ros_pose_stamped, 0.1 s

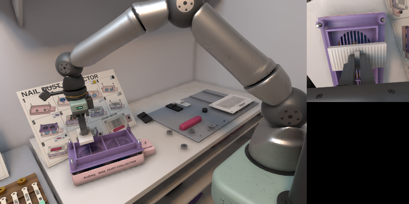R 502 391 151, 0 0 -100, 96 -27 0, 7. Base. Camera -107 587 492, 71 -59 -39, -66 -75 -5
pose: {position: {x: 0.5025, y: 0.3911, z: 0.1506}, orientation: {x: 0.798, y: 0.603, z: -0.002, w: 0.001}}
gripper: {position: 0.0067}
base: {forward: 0.0000, left: 0.0000, turn_left: 0.000}

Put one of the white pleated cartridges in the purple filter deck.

pose: {position: {x: 0.4981, y: 0.4069, z: 0.1290}, orientation: {x: 0.801, y: 0.599, z: -0.001, w: 0.001}}
gripper: {position: 0.0003}
base: {forward: 0.0000, left: 0.0002, turn_left: 0.000}
